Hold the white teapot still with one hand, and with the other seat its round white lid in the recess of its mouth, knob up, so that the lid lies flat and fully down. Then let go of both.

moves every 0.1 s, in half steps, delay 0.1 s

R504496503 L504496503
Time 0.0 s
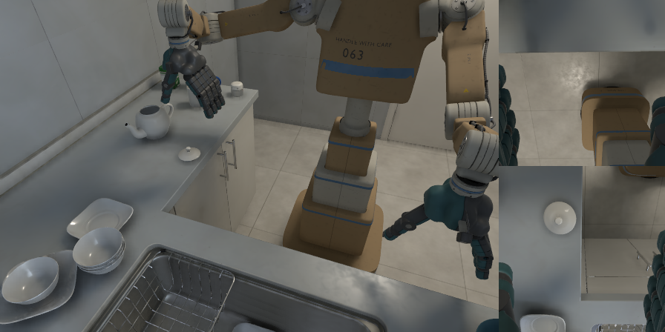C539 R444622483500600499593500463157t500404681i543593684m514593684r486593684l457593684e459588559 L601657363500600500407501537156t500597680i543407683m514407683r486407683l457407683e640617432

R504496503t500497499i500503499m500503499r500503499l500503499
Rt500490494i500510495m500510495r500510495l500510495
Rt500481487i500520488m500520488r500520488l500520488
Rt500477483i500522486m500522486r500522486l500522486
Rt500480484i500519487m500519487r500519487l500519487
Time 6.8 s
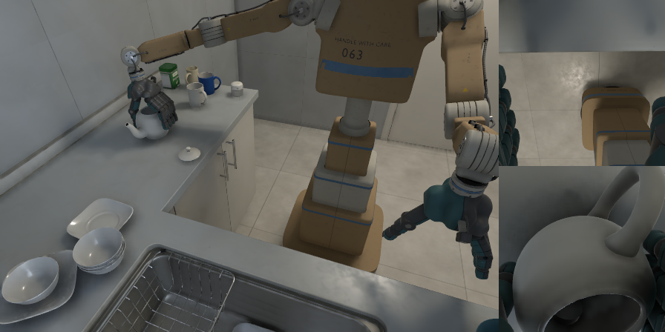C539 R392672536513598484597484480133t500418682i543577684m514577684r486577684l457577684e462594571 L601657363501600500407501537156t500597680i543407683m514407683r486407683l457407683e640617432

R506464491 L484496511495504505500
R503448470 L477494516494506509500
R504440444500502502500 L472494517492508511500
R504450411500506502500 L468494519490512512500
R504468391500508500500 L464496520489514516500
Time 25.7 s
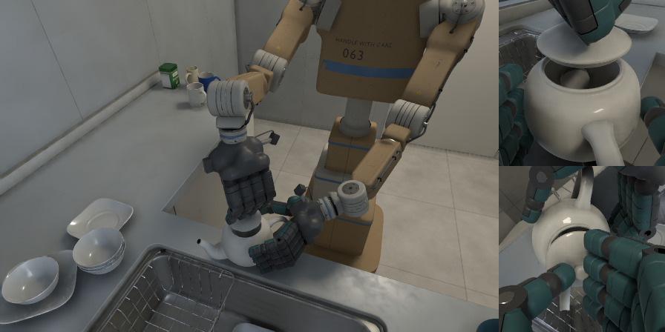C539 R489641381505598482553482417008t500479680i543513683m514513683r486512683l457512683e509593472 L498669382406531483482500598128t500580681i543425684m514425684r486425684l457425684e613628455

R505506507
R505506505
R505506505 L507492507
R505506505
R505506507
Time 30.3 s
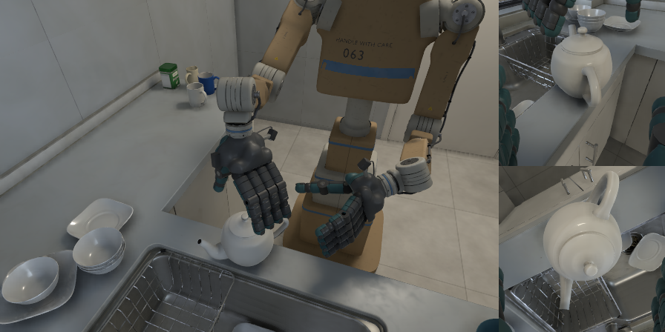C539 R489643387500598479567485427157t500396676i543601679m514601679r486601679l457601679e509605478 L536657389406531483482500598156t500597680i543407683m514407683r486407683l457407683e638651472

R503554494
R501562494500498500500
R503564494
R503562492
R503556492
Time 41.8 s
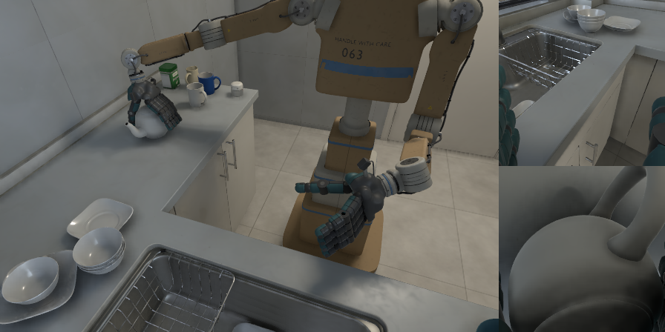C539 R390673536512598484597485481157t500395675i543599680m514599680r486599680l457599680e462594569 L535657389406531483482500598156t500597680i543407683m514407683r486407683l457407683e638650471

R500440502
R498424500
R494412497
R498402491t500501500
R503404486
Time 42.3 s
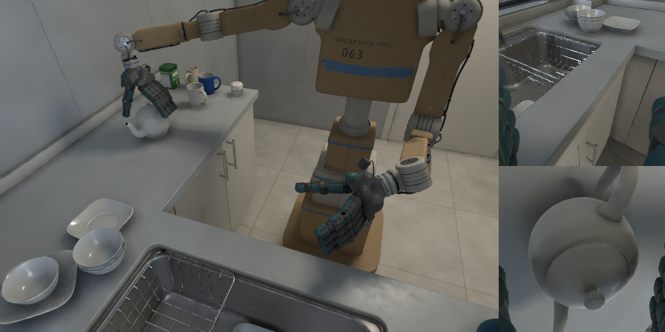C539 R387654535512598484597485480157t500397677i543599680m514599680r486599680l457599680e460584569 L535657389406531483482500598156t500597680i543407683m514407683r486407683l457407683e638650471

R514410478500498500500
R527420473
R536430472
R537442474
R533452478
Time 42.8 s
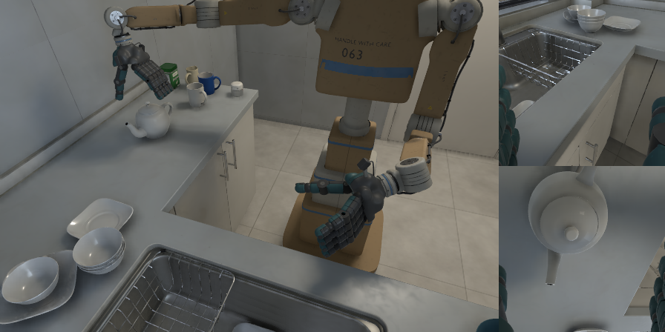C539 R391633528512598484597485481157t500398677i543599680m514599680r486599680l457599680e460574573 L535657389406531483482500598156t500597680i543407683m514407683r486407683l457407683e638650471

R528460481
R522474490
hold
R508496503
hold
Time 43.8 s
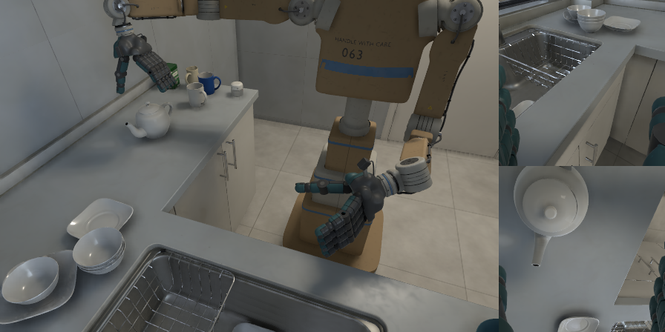C539 R395626524512598484597485481157t500398677i543599680m514599680r486599680l457599680e461570575 L535657389406531483482500598156t500597680i543407683m514407683r486407683l457407683e638650471

hold
hold
hold
hold
hold
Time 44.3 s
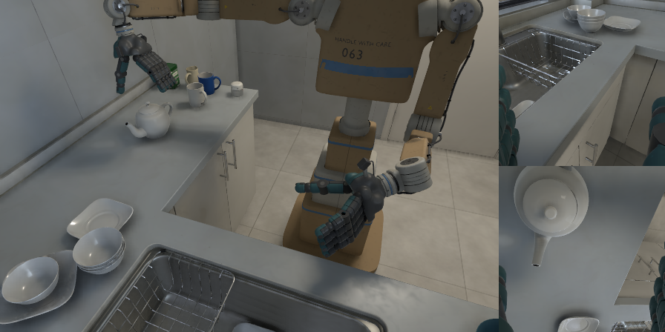C539 R395626524512598484597485481157t500398677i543599680m514599680r486599680l457599680e461570574 L535657389406531483482500598156t500597680i543407683m514407683r486407683l457407683e638650471

done
